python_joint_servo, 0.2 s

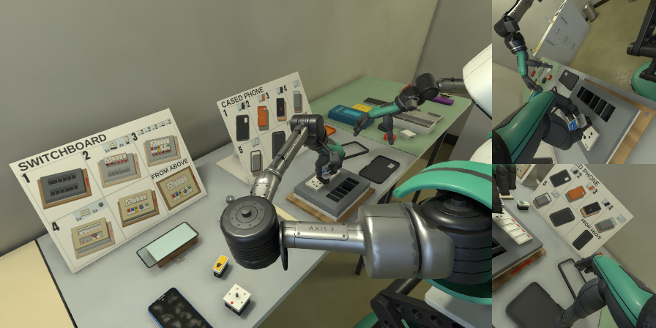R joints 128 84 -115 130 75 -56 31, 470 -247 124, 0 0 -100, 94 34 0, 96, tips 15 -12 123, 21 106 124, 4 106 125, -13 107 122, -28 104 102. L joints 86 47 -73 115 96 -63 -42, 446 24 110, 20 -4 -98, 20 98 1, 17, tips 15 -29 124, 24 -61 125, 6 -61 125, -10 -41 57, -22 -41 52. Torso joints 180. Camera 17 612 633, 67 -47 -58, -59 -81 -2
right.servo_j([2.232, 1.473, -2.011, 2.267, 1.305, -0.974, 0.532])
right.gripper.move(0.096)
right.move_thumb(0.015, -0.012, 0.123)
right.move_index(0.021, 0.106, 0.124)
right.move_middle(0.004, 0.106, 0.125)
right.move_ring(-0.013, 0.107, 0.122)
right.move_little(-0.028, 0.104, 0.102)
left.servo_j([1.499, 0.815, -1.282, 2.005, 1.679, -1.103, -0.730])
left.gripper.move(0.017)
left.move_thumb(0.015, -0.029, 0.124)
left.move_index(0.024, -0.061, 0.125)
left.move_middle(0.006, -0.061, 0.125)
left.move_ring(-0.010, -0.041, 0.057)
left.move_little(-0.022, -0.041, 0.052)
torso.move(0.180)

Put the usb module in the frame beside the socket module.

right.servo_j([2.230, 1.472, -2.013, 2.266, 1.302, -0.972, 0.534])
left.servo_j([1.525, 0.869, -1.352, 2.234, 1.394, -1.024, -0.213])
left.gripper.move(0.002)
left.move_thumb(0.017, -0.050, 0.117)
left.move_index(0.022, -0.050, 0.121)
left.move_middle(0.006, -0.051, 0.121)
left.move_ring(-0.010, -0.042, 0.057)
left.move_little(-0.021, -0.042, 0.051)
